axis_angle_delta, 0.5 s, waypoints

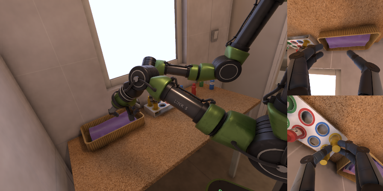R 570 -112 106, 0 3 -100, -33 94 3, 12, tips 0 -14 144, 12 15 146, -12 14 145. L 558 160 192, 44 -38 -82, 65 76 0, 60, tips 0 39 146, 12 -38 147, -12 -38 147. Base. Camera 189 519 517, 52 -72 -45, -84 -53 -13

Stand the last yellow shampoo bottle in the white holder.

right position: 0.0 0.0 0.0; rotation: -0.86 0.50 0.01 0.5; gripper: 1.8; thumb: 0.0 -0.4 0.0; index: 0.0 0.4 0.0; middle: 0.0 0.4 0.0
left position: 0.0 0.0 0.0; gripper: 6.0; thumb: 0.0 0.0 0.0; index: 0.0 0.0 0.0; middle: 0.0 0.0 0.0
base: 0.0 0.0 0.0
